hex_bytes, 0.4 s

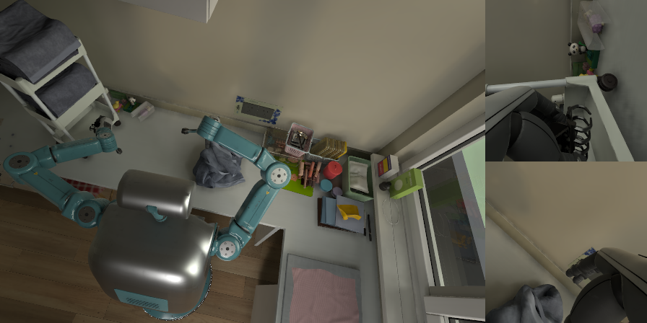R -9 857 572, 0 100 0, 19 0 98, 96, tips 15 -12 123, 21 106 124, 4 106 125. L -556 1049 689, -74 63 23, -16 17 -97, 21, tips 15 -26 124, 22 -62 126, 4 -63 125. Camera 1928, 13 88 46, 99 -15 0

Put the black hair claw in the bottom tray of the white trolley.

8067FF7FF800800800000800800800800800800800800800765799A7E800800800EDF800800800800800800800800800
